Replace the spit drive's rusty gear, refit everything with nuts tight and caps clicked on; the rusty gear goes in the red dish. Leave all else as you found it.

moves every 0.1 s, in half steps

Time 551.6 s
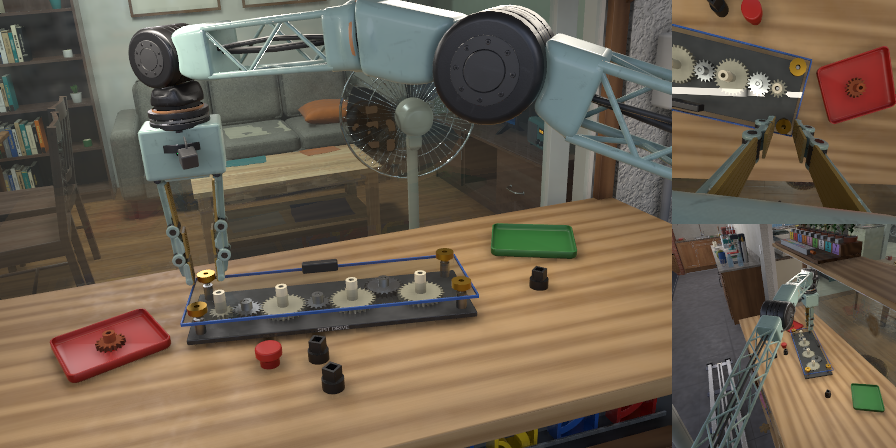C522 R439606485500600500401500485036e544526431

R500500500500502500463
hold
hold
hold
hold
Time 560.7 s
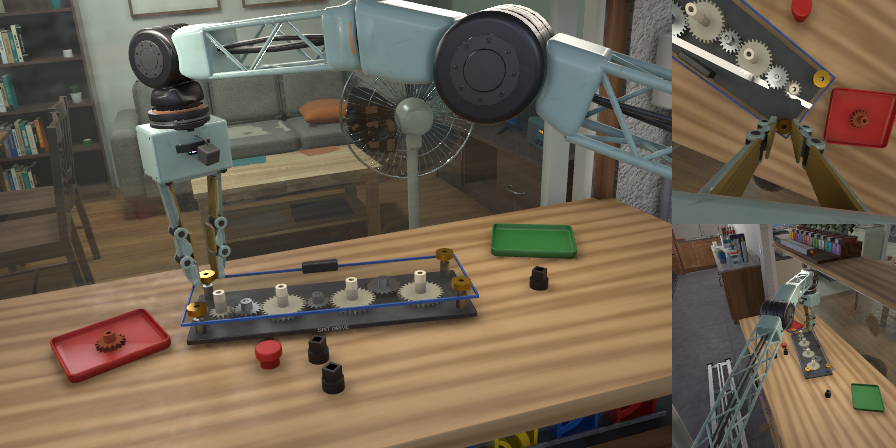C522 R439606484500600500415500447028e544525431

R498502499500534500500
R498502499500570500500
R500502500500584500500
R500502500500584500500
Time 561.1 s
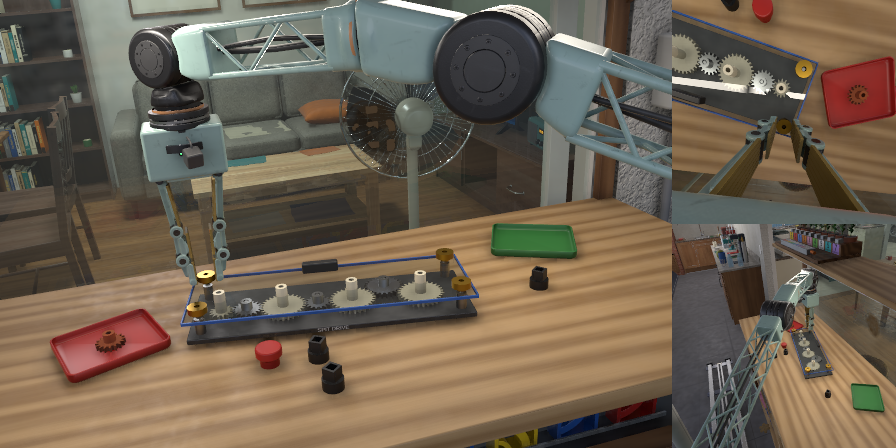C522 R439606484500600500401500484028e544525431

R500502500500584500500
R498502499500584500500
R498502499500584500500
R500502500500580500500
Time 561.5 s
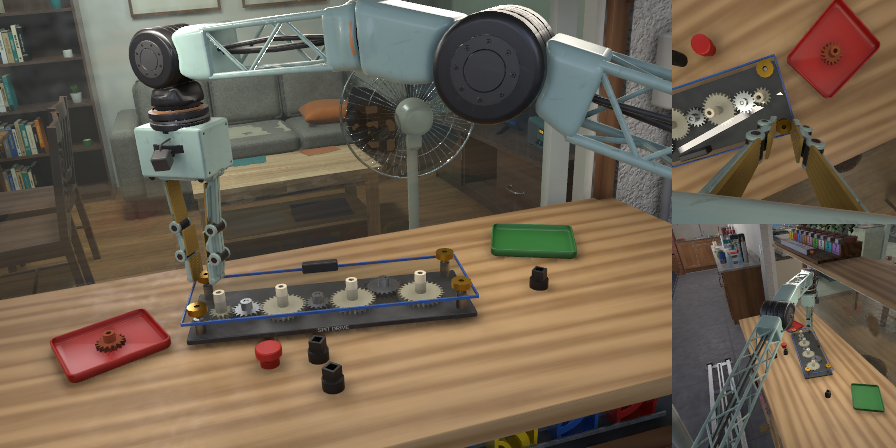C522 R439606484500600500411500545028e544525431

R500500500500560500500
R500500500500540500500
R498500499500528500500
R498500499500526500500
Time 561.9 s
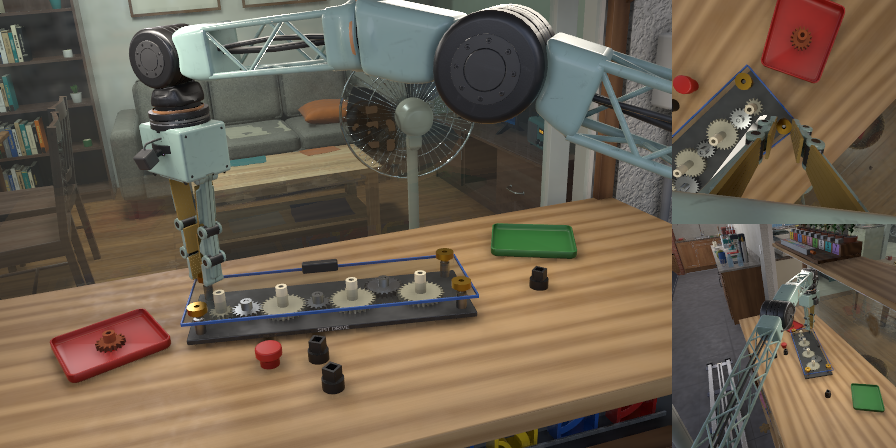C522 R439606484500600500431500573028e544525431

R500500500500528500500
R500502500500532500500
R500502500500550500500
R498502499500570500500
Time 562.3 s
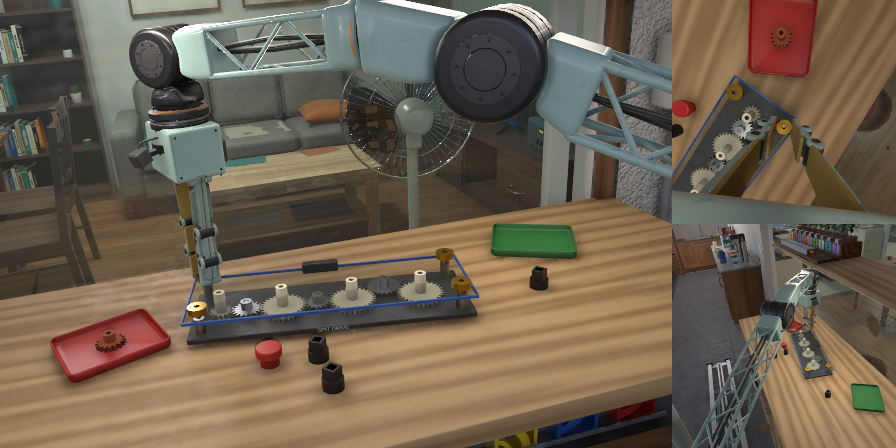C522 R439606484500600500453500588028e544525431

R498502499500582500500
R500502500500584500500
R500502500500584500500
R500502500500584500500
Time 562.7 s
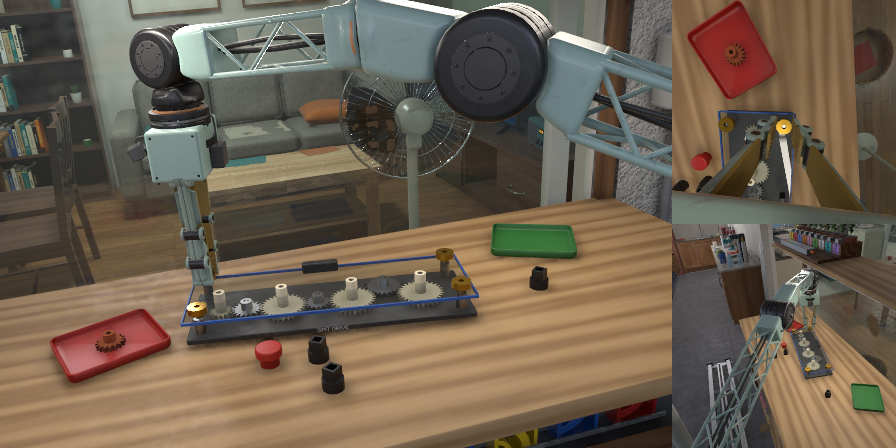C522 R439606485500600500512500599028e544525431

R498502499500584500500
R498502499500584500500
R498502499500584500500
R500502500500584500500
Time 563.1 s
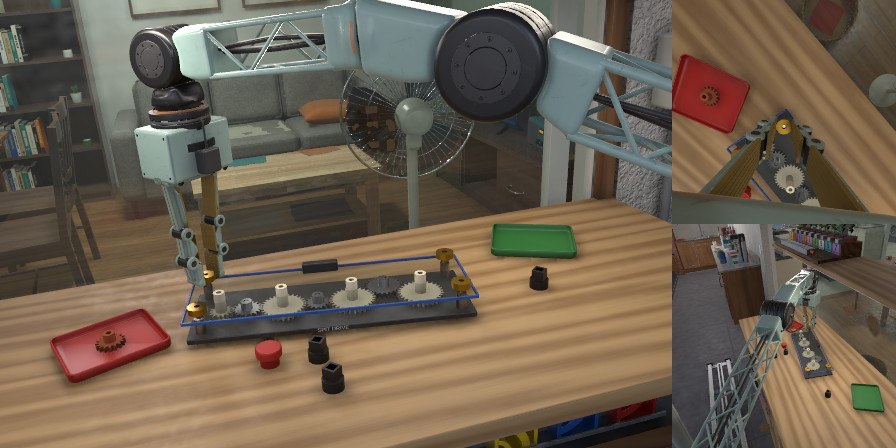C522 R439606485500600500568500573028e544525431

R500502500500582500500
R498502499500582500500
R498502499500584500500
R498502499500584500500
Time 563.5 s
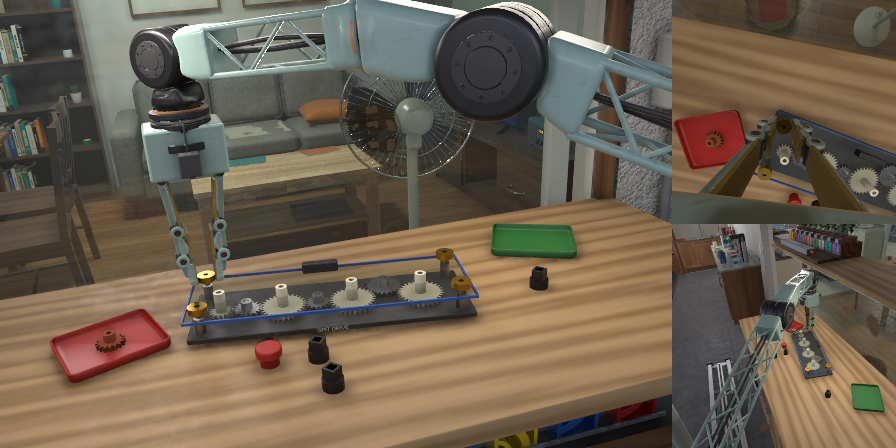C522 R439606485500600500598500522028e544525431

R498502499500586500500
R498500499500582500500
R500500500499562502500
R499500502499540502500
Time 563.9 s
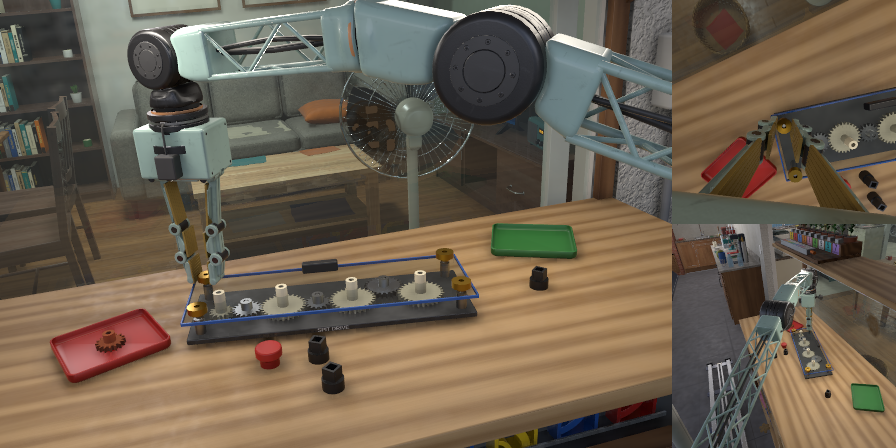C522 R439606484500600500594500467027e544525431

R500500500500498500500
hold
hold
hold
hold
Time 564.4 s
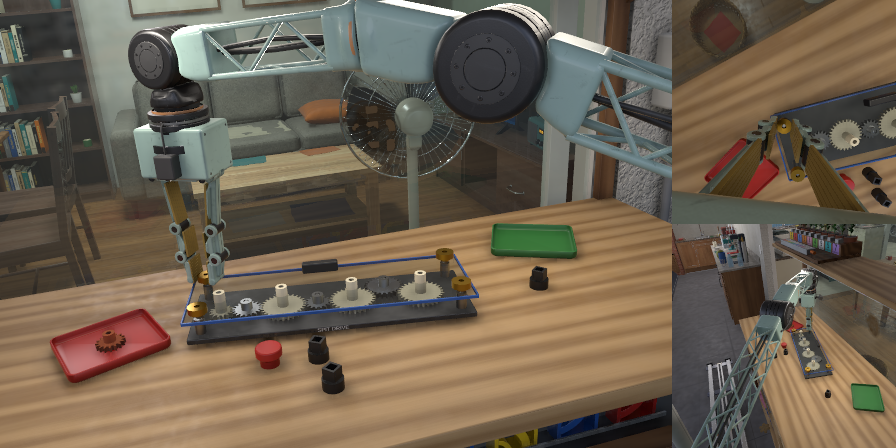C522 R439606484500600500594500466026e544525431

R500500500500532500500
R500500500500566500500
R500500500500588500500
R502500501500592500500
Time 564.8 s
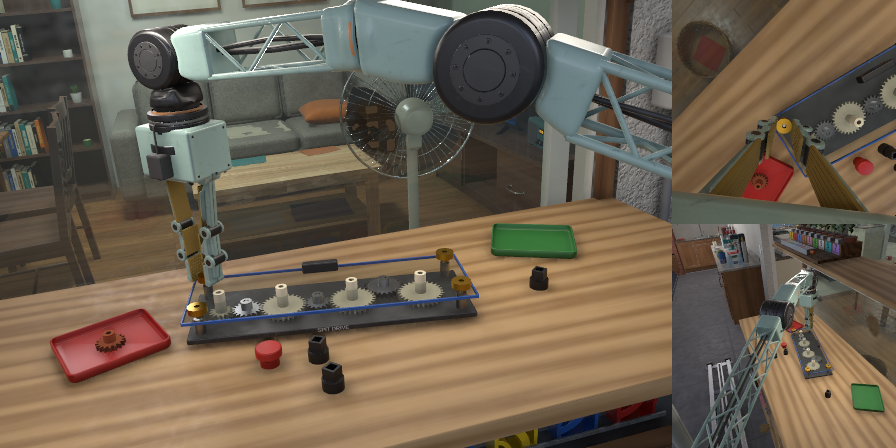C522 R439606484500600500576500435029e544525431

R502500501500592500500
R503500499500584500515
R501500498500552500500
R501500498500520500500
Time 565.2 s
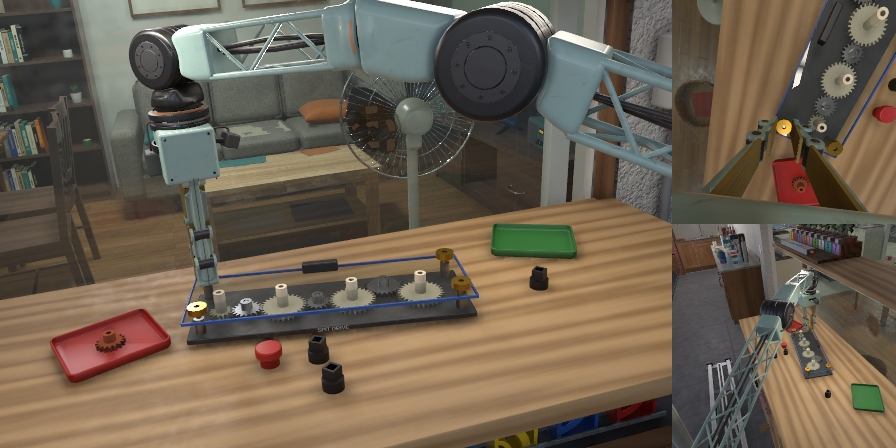C522 R439606485500600500531500405027e544525431

hold
R500498500
hold
hold
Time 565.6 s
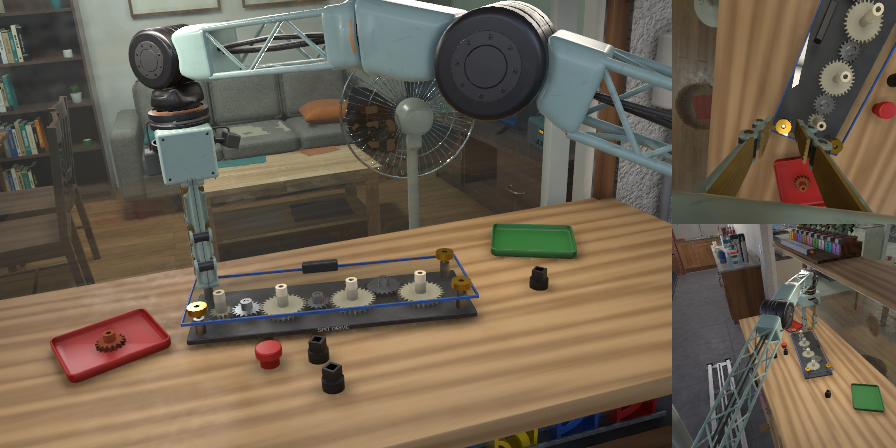C522 R439606484500600500530500404044e544524431

hold
R500484500
R502468497500498500511
R511466481500482500500
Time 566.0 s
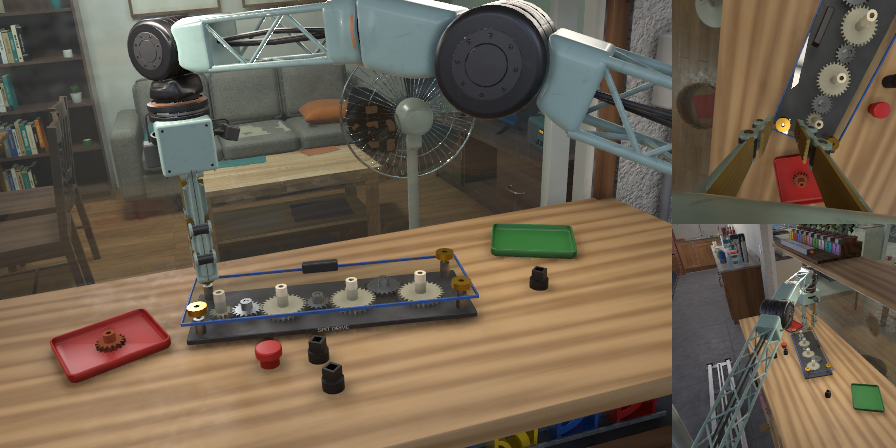C522 R439602484500600500531500405044e544524431

R522478462500464500500
R533488445500454500500
R541492434500450500500
R549496422500448500500
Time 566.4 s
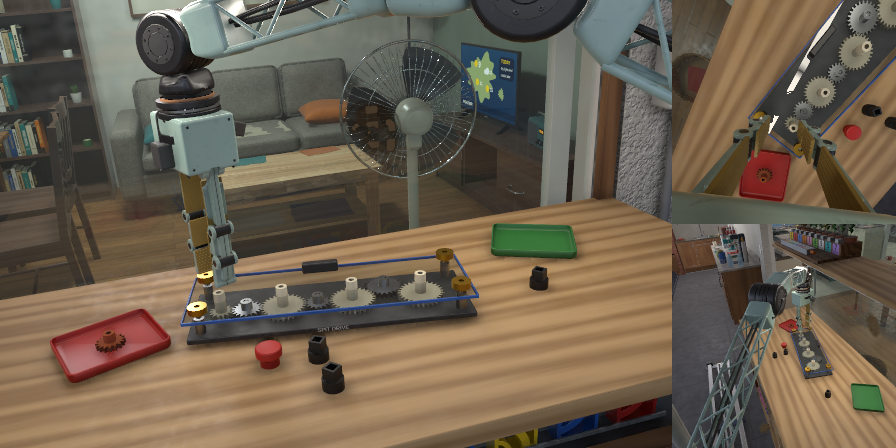C522 R447600472500600500562500421055e552503423

R553496413500444500500
R556496408498442499500
R556496408499442497500
R556500408498440496500
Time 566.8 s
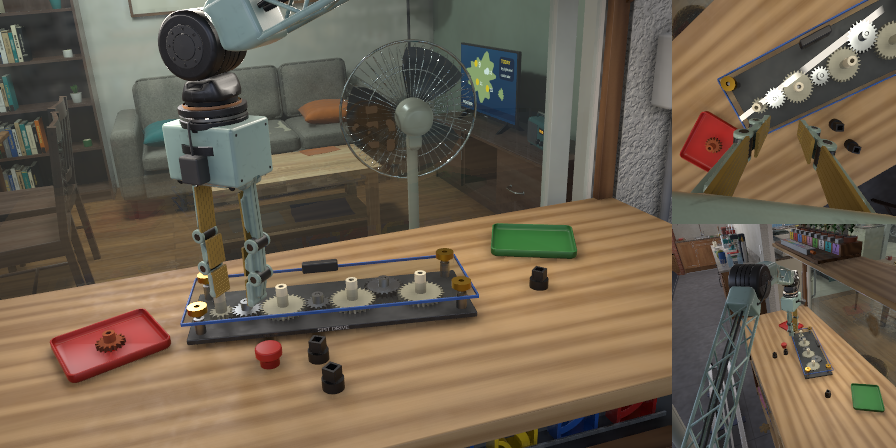C522 R458600452499600501589502454055e562481411

R554506411498440496500
R549516422497442498500
R533530445498442496500
R518538471498446496500
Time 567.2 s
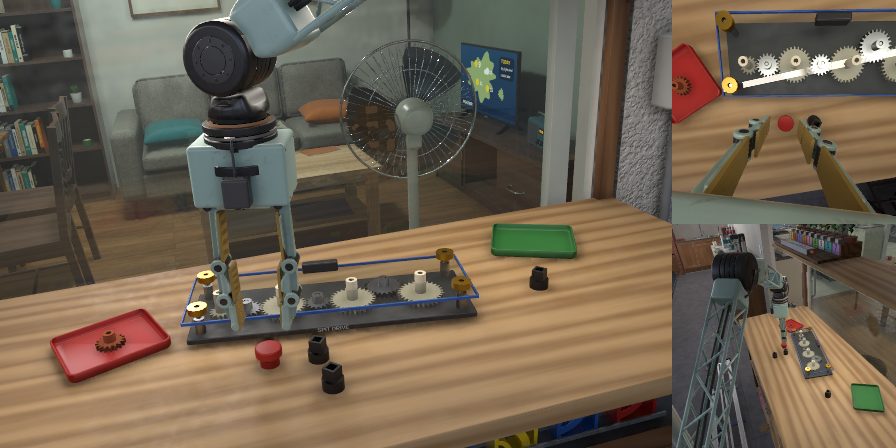C522 R468604438499600502600501496055e570470402

R505536489498468496500
R501518498497490498500
R499506502
R499506502
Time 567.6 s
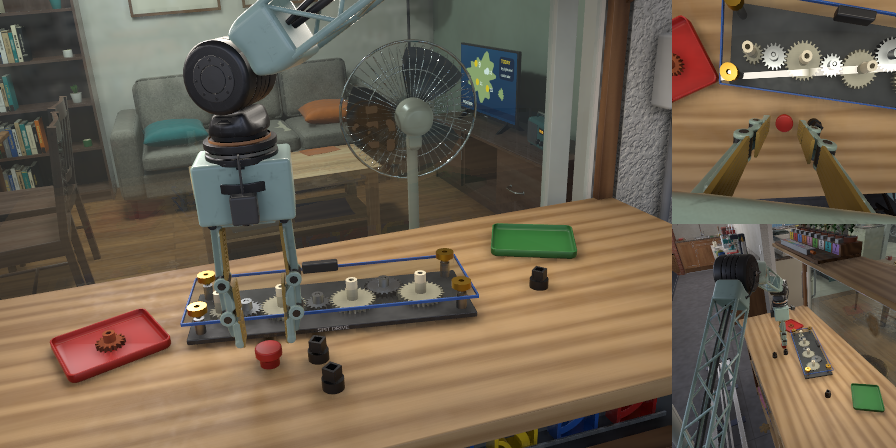C522 R468608437500600500600500506055e568472402

hold
hold
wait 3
R500514500
R503528499
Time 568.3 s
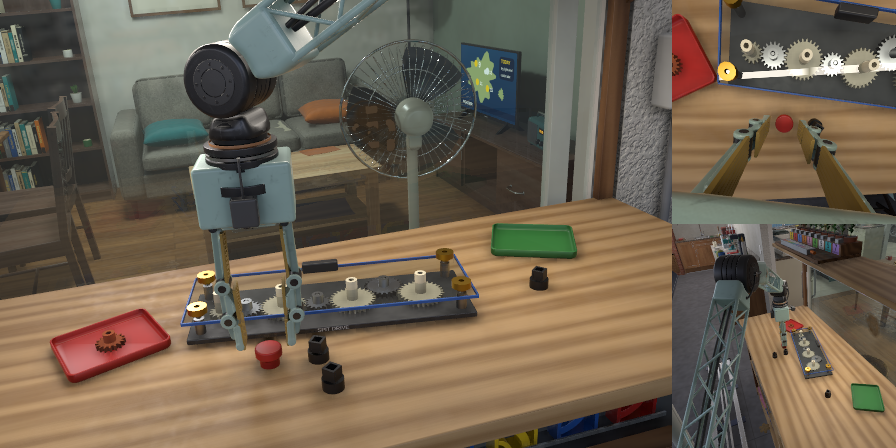C522 R468610437500600500600500505055e568472402

R503534499
R501526498
R500520500
R500518500
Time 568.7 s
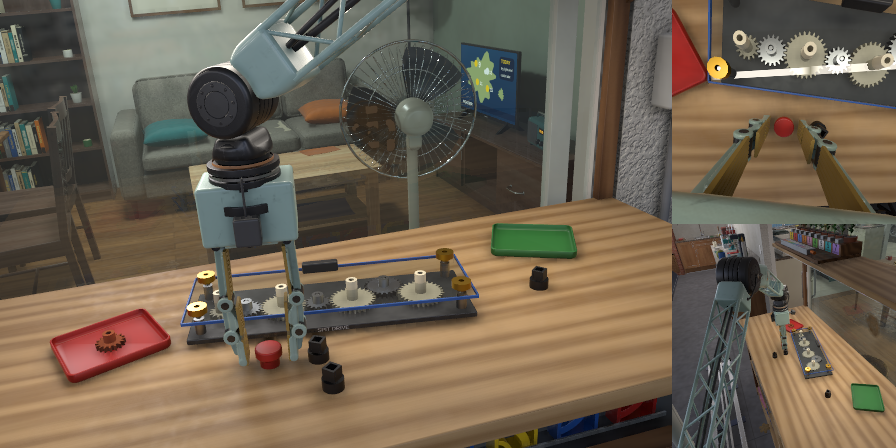C522 R468616437500600500600500505055e566474403

R500510500
R500506500
hold
R500502500500500500460
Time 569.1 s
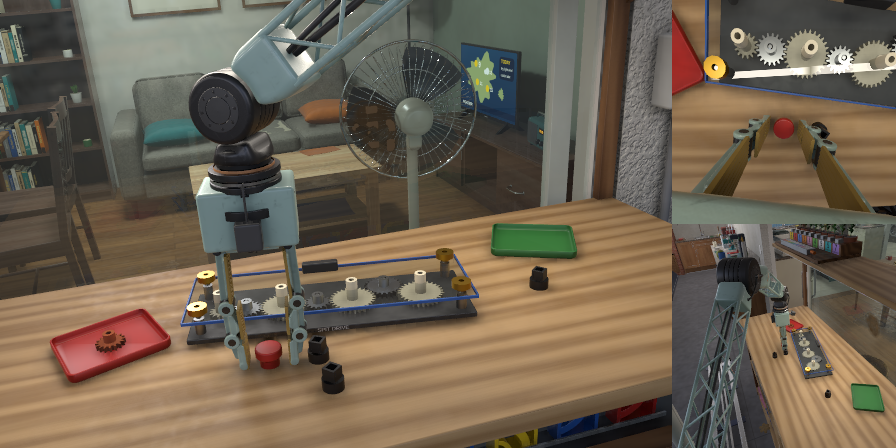C522 R468617437500600500600500505055e565475403

R500500500500500500460
R500500500500500500460
R500500500500500500460
R500500500500500500463
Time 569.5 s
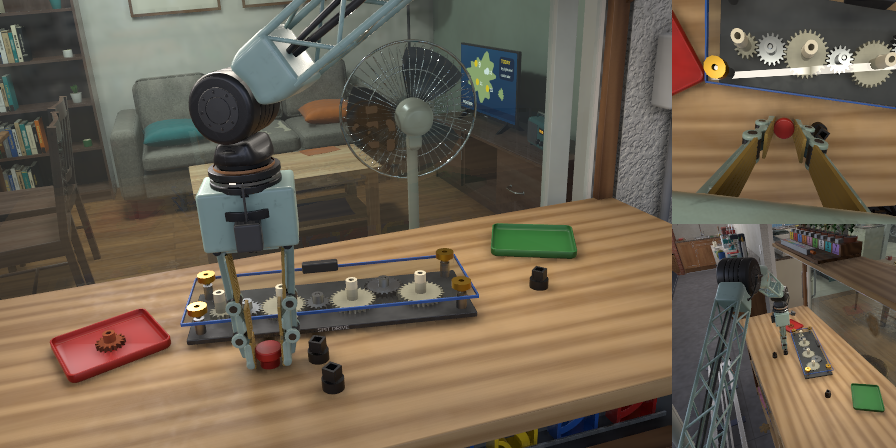C522 R468617437500600500600500505035e565475403

hold
hold
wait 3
R500494500
R500484500
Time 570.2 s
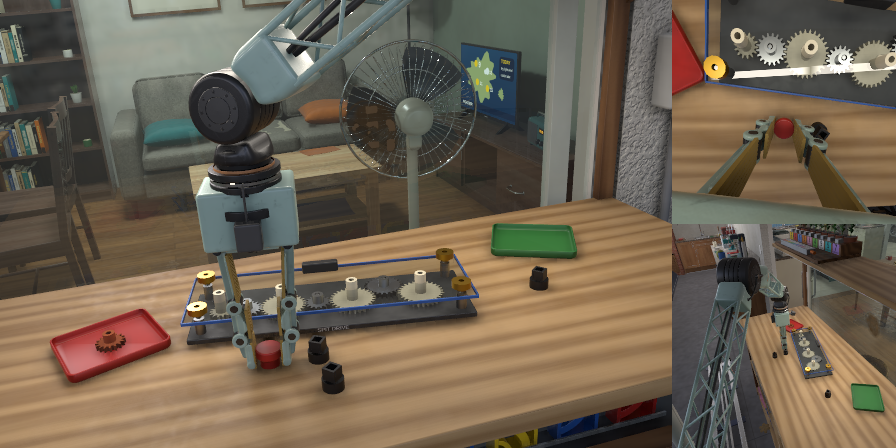C522 R468617437500600500600500505034e566475403

R498458503
R493434510
R478424531
R462432554
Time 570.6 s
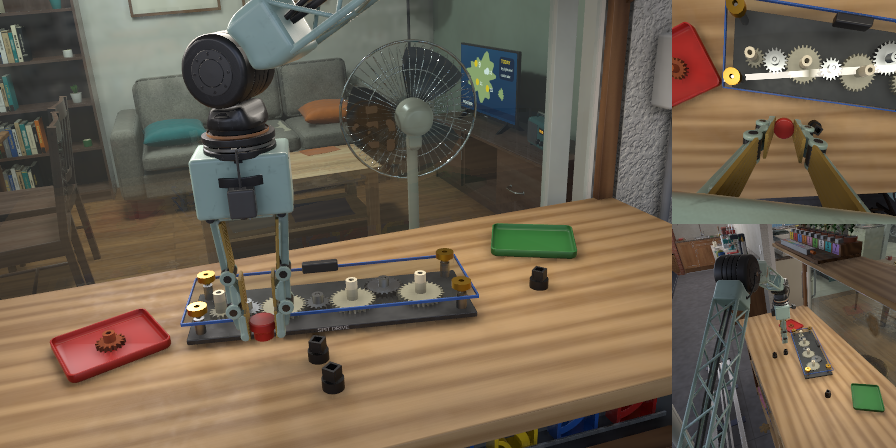C522 R466604440500600500600500505034e568472403

R449462574
R442488584
R437504591
R440506587
